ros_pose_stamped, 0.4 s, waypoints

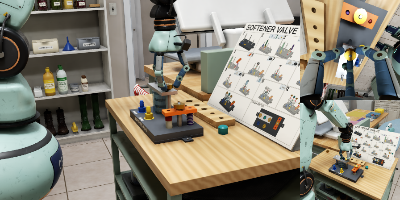R 389 42 123, 0 0 -100, -99 13 0, 32, tips 0 -24 147, 21 12 147, -20 12 147. Base. Camera 174 -890 340, 16 95 -26, 98 -19 -5
pose: {position: {x: 0.3891, y: 0.0421, z: 0.1229}, orientation: {x: -0.659, y: 0.752, z: -0.002, w: 0.001}}
gripper: {position: 0.0315}
thumb: {thumb_x: 0.0000, thumb_y: -0.0237, thumb_z: 0.1466}
index: {index_x: 0.0209, index_y: 0.0117, index_z: 0.1466}
middle: {middle_x: -0.0204, middle_y: 0.0119, middle_z: 0.1468}
base: {forward: 0.0000, left: 0.0000, turn_left: 0.000}

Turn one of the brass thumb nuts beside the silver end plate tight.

pose: {position: {x: 0.3890, y: 0.0421, z: 0.1227}, orientation: {x: -0.565, y: 0.825, z: -0.002, w: 0.001}}
gripper: {position: 0.0109}
thumb: {thumb_x: 0.0000, thumb_y: -0.0176, thumb_z: 0.1447}
index: {index_x: 0.0135, index_y: 0.0079, index_z: 0.1439}
middle: {middle_x: -0.0130, middle_y: 0.0072, middle_z: 0.1440}
base: {forward: -0.0002, left: 0.0000, turn_left: 0.000}
